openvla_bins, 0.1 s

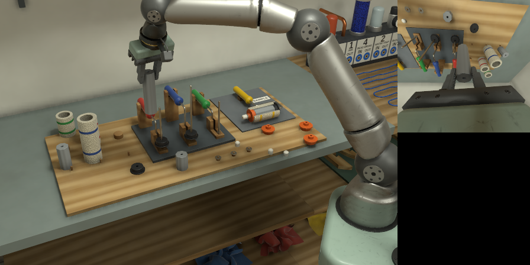R -140 -155 1220, -18 64 75, -84 30 -45, 35. Base. Camera 825, -1 -84 -54

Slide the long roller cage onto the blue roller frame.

142 114 130 128 132 131 68 128 128 128
